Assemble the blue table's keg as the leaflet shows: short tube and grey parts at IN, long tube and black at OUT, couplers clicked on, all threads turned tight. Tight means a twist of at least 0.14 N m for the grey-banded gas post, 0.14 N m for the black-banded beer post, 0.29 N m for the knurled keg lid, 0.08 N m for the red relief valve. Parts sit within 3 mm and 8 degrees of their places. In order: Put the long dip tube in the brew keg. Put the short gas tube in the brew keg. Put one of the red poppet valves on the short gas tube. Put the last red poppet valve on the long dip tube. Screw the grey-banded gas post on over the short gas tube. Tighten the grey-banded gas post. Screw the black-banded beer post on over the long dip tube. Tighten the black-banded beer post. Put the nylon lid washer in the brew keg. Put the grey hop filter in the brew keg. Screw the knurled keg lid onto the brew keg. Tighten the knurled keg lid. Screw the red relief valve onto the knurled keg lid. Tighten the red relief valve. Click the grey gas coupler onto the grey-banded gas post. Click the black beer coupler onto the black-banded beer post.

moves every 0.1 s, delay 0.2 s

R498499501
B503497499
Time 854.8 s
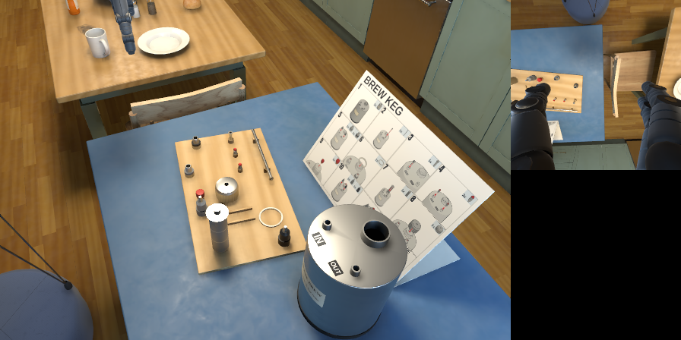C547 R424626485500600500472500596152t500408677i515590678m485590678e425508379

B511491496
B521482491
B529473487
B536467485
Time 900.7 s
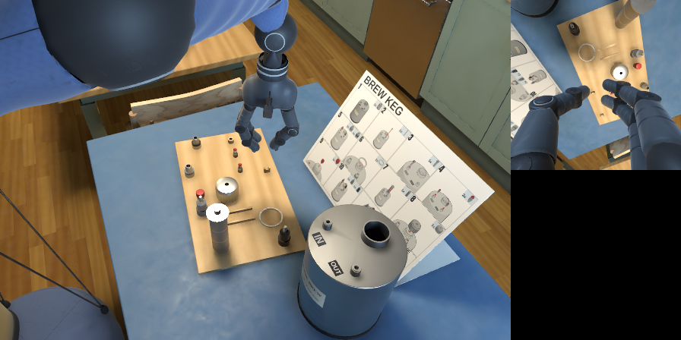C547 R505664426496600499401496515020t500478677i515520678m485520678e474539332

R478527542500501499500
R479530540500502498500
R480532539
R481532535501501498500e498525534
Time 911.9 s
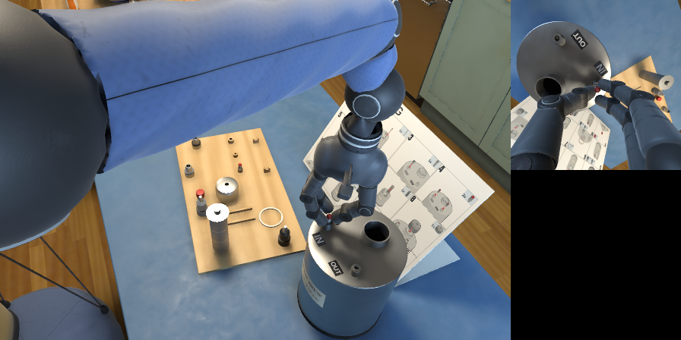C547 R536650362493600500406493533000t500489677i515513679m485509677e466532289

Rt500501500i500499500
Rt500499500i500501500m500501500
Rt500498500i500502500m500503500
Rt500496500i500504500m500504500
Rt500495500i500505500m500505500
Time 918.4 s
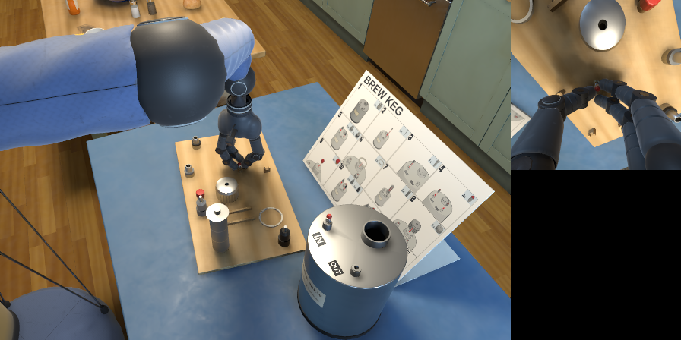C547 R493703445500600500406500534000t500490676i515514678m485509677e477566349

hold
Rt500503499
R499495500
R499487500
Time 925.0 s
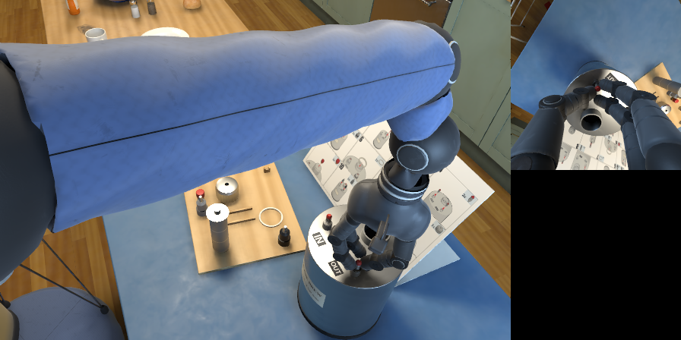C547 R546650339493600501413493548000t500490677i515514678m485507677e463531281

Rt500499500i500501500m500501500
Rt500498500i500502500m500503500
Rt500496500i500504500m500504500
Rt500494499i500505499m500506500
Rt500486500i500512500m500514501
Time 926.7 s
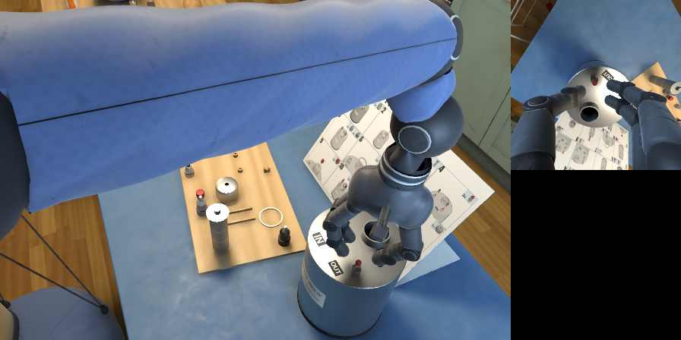C547 R544640342494600501412494546034t500471677i515528678m485527678e460525280

R467494538500487500500
R465501539500486500500
R464506540500485500500e503497513
R464509540500485500500e504497514
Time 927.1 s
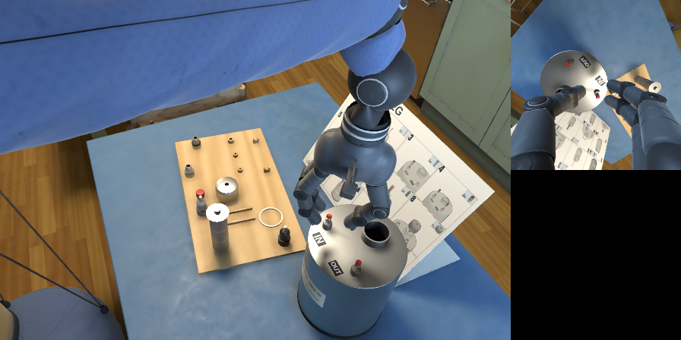C547 R531638357494600499405495530034t500471677i515528678m485527678e459521283

R465511540500485499500e506501515
R465512540501485499500e506503516
R465514539501485500500e507505517
R465515538501485500500e508506520
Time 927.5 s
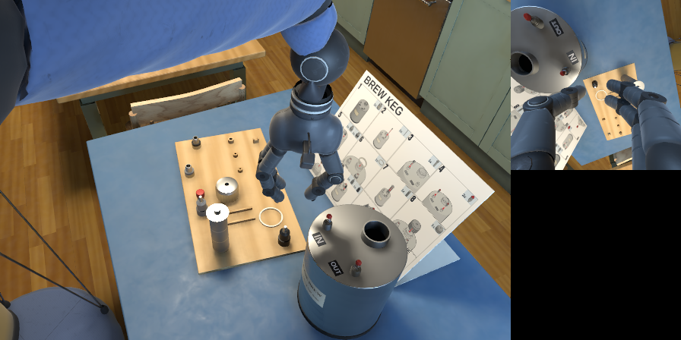C547 R518642371496600498401496510034t500471677i515528678m485527678e461519288

R466517538501485500500e509507522
R466518538501485500500e509507524
R467517538501486500500
R466518538501486500500
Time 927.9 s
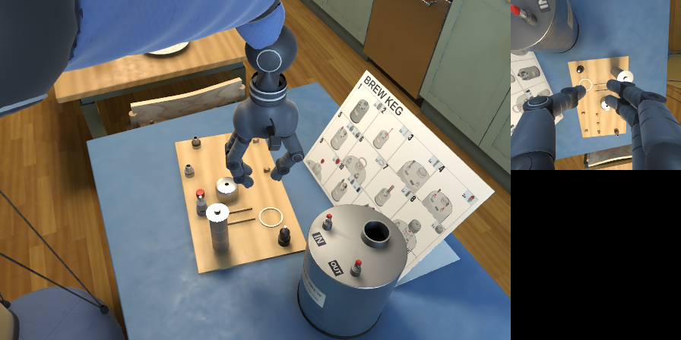C547 R502651390497600498401496485034t500471677i515527678m485527678e464521299

R467520537501485499500
R467521537501485499500e508510531
R467521537501485500500e507510533
R467522536501485500500e507513534
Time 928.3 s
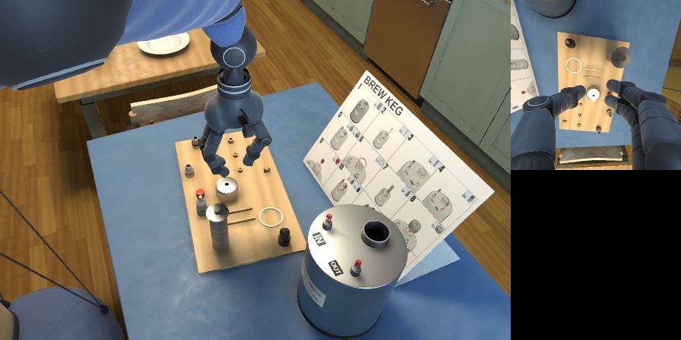C547 R488660406498600498407498464034t500471677i515528678m485527678e468524313

R468524536501485499500e507514534
R468525535501485500500
R469526534501485500500
R470527534501485499500
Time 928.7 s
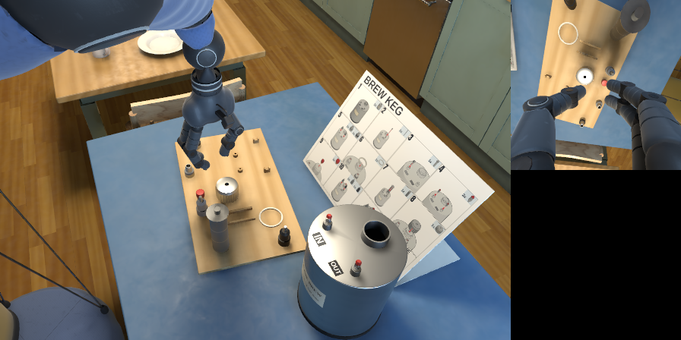C547 R476669420499600498416498446034t500471677i515528678m485527678e470527325

R470529533501485500500
R472530531501486500500e502520537
R478530525501488500500
R483526518501490499500
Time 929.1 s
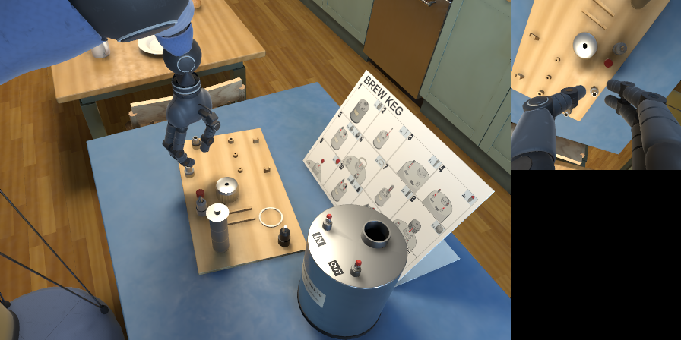C547 R464682434499600499430499429034t500471677i515527678m485527678e472535341

R490519510501493500500
R495512504501495500500
R498505501
hold
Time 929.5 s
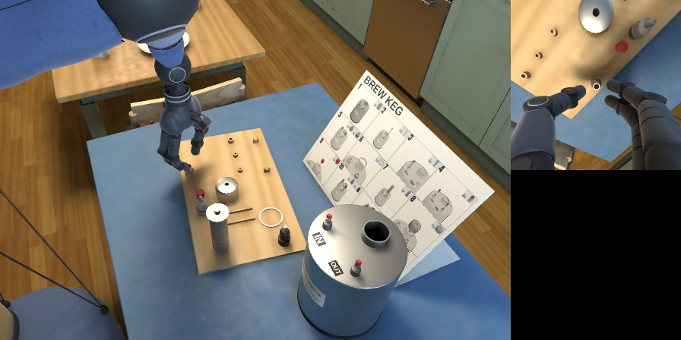C547 R458692440500600499440499420034t500471677i515527678m485527678e472542353

R499499501
hold
R499499501
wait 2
R499500501
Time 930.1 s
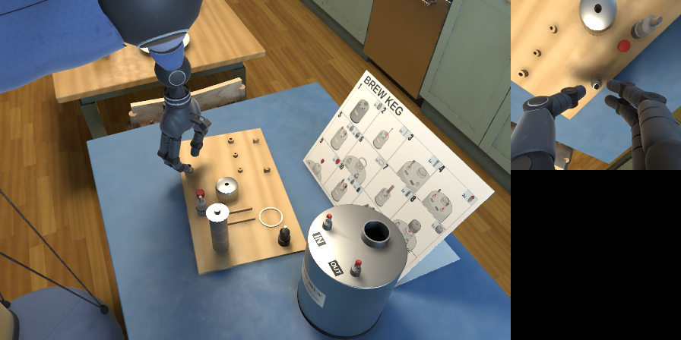C547 R458693440500600500441500419034t500471677i515527678m485527678e472543353

R500504501
R500509501
R500514501
R499516501
R499516501e502512504
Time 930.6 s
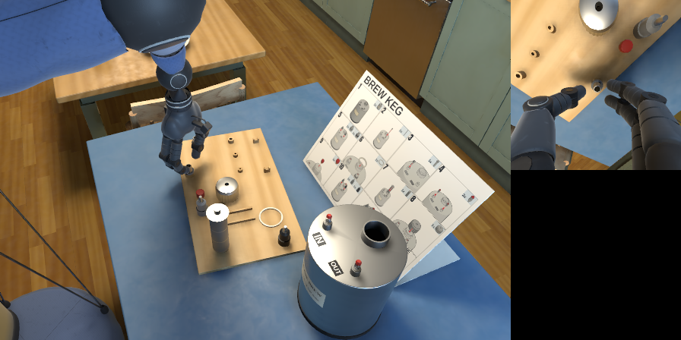C547 R458696441500600500441500419034t500471677i515527678m485527678e472545353

R499514501
R499509501
R498506501
hold
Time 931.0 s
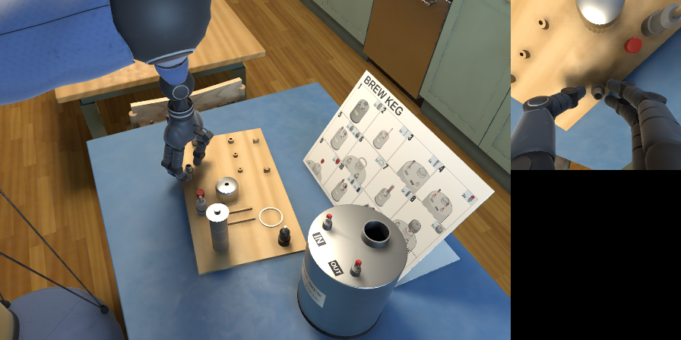C547 R459703441500600500441500419034t500471677i515527678m485527678e473551356

hold
hold
Rt500505500i500494500m500494500
hold
Rt500505500
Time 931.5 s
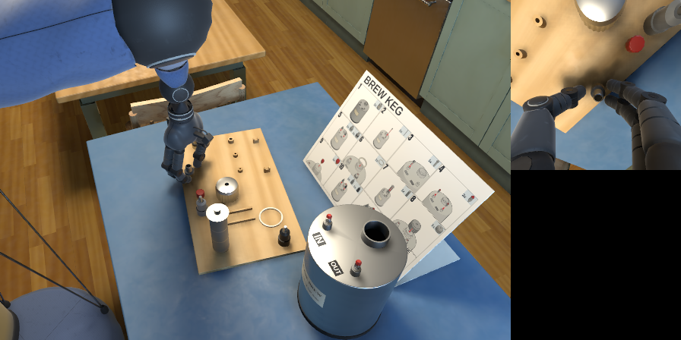C547 R458704441500600500441500419032t500472677i515527678m485527678e473551356

Rt500505500i500494500m500494500
Rt500505500i500494500m500494500
Rt500505500
Rt500502500i500494500m500498500
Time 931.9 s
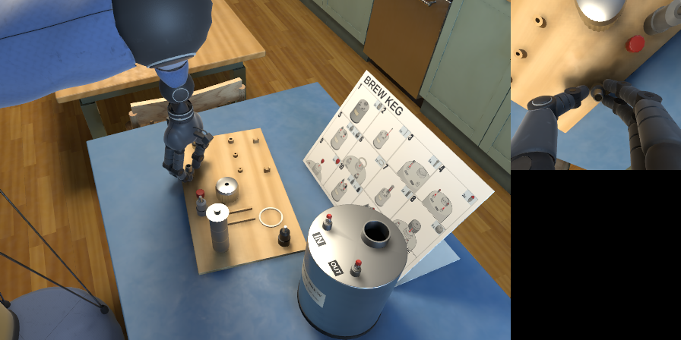C547 R458704441500600500441500419020t500478677i515520678m485520678e473551356

Rt500502499i500498499m500498499
Rt500505498i500496498m500495498
Rt500506498
Rt500505498i500497499
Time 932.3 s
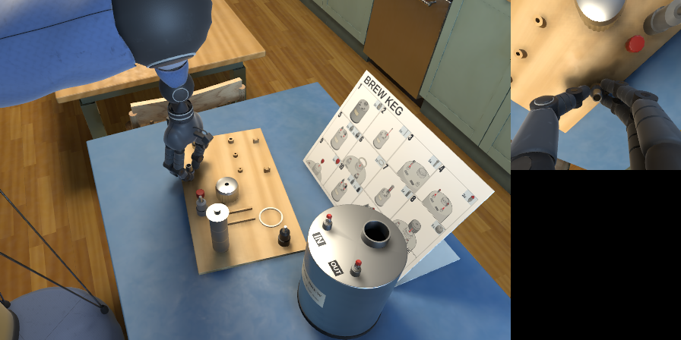C547 R458704441500600500441500419016t500479677i515517678m485518678e473551356

Ri500498499m500496499
hold
hold
R500490500t500507497i500495498m500494497
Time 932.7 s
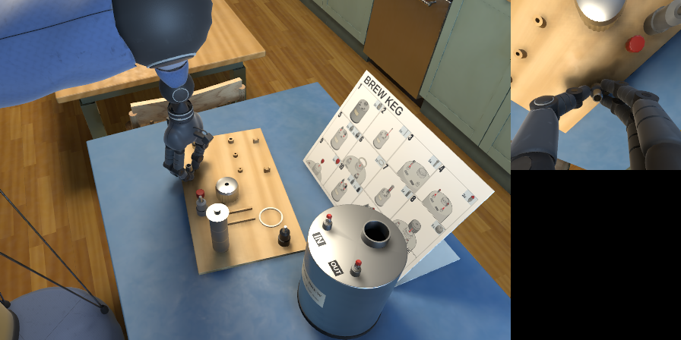C547 R458704441500600500441500419015t500480676i515517678m485518678e473551356

R501480499t500508497i500494498m500493497
R506469492500497500500
R513462484500494500500t500508497i500494498m500492498e497469477
R520459477500490500500t500509497i500493498e496465470
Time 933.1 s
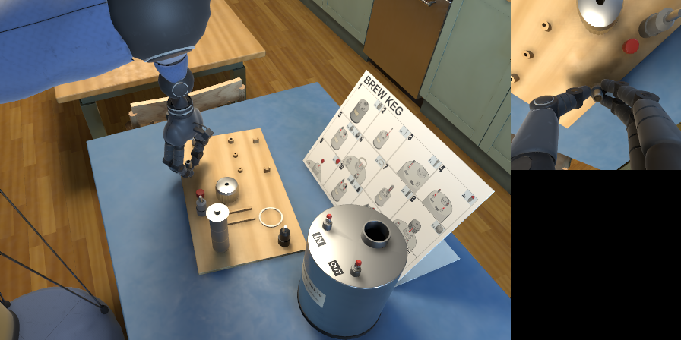C547 R459699440500600500442500419015t500480676i515517678m485518678e473549354

R525460472500486500500t500510496m500491497e494465467
R527463469500484500500t500511496i500492497
R529464468499483500500
R530465467499484500500
